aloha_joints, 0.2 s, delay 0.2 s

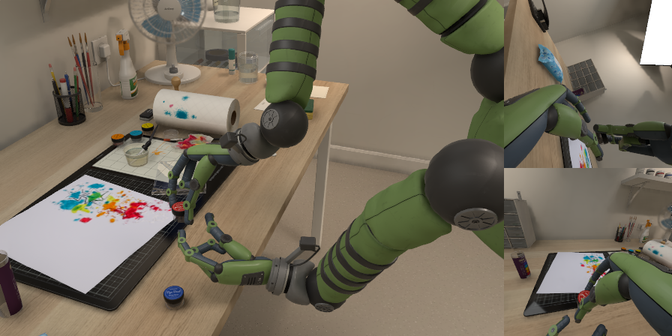R joints 32 35 21 128 46 -61 -3, 610 -405 127, 48 4 -88, 30 -94 13, 21, tips 16 16 147, 15 67 144, 6 37 67. L joints -34 99 7 75 -2 -84 77, 594 -370 101, 33 -91 26, -94 -33 2, 29, tips 16 -9 146, 15 -72 144, 6 -33 77. Torso joints 474. Camera 821 330 646, -37 -78 -50, -90 43 1
[-0.588, 1.734, 0.126, 1.303, -0.030, -1.472, 1.335, 0.25, 0.016, -0.009, 0.146, 0.015, -0.072, 0.144, 0.006, -0.033, 0.077, 0.557, 0.619, 0.370, 2.239, 0.802, -1.065, -0.045, 0.18, 0.016, 0.016, 0.147, 0.015, 0.067, 0.144, 0.006, 0.037, 0.067, 0.474]

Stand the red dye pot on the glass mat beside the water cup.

[-0.579, 1.660, 0.074, 1.390, -0.031, -1.413, 1.282, 0.27, 0.014, -0.007, 0.146, 0.015, -0.074, 0.144, 0.007, -0.033, 0.081, 0.631, 0.602, 0.328, 2.172, 0.720, -0.947, -0.078, 0.05, 0.015, 0.023, 0.148, 0.016, 0.059, 0.141, 0.007, 0.037, 0.066, 0.474]
